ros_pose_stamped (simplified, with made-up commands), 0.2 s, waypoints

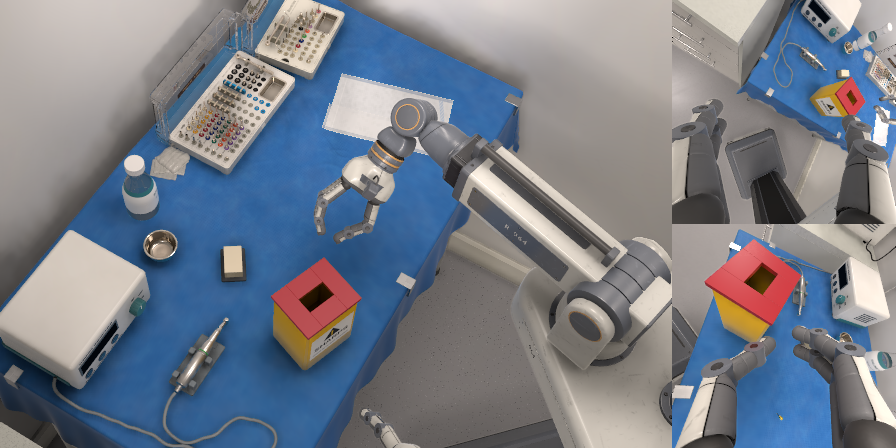R 418 -459 203, 64 36 -68, 73 -55 40, 18, tips 0 -18 145, 12 17 146, -12 18 147. L 511 -10 350, 32 -45 -84, -32 -88 35, 126, tips 0 75 145, 12 -74 147, -12 -74 147. Camera 734 295 1682, -19 -45 -87, -96 28 7
right_pose: {position: {x: 0.4179, y: -0.4594, z: 0.2026}, orientation: {x: 0.786, y: 0.472, z: 0.399, w: 0.014}}
right_gripper: {position: 0.0180}
right_thumb: {thumb_x: 0.0000, thumb_y: -0.0178, thumb_z: 0.1452}
right_index: {index_x: 0.0115, index_y: 0.0168, index_z: 0.1464}
right_middle: {middle_x: -0.0115, middle_y: 0.0178, middle_z: 0.1469}
left_pose: {position: {x: 0.5106, y: -0.0097, z: 0.3499}, orientation: {x: 0.950, y: -0.124, z: 0.194, w: 0.209}}
left_gripper: {position: 0.1261}
left_thumb: {thumb_x: 0.0000, thumb_y: 0.0752, thumb_z: 0.1454}
left_index: {index_x: 0.0115, index_y: -0.0741, index_z: 0.1465}
left_middle: {middle_x: -0.0115, middle_y: -0.0741, middle_z: 0.1465}

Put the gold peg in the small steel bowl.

right_pose: {position: {x: 0.3910, y: -0.5052, z: 0.1794}, orientation: {x: 0.818, y: 0.415, z: 0.396, w: 0.043}}
right_gripper: {position: 0.0179}
right_thumb: {thumb_x: 0.0000, thumb_y: -0.0176, thumb_z: 0.1453}
right_index: {index_x: 0.0115, index_y: 0.0171, index_z: 0.1465}
right_middle: {middle_x: -0.0115, middle_y: 0.0178, middle_z: 0.1465}
left_pose: {position: {x: 0.5107, y: -0.0098, z: 0.3498}, orientation: {x: 0.950, y: -0.124, z: 0.195, w: 0.209}}
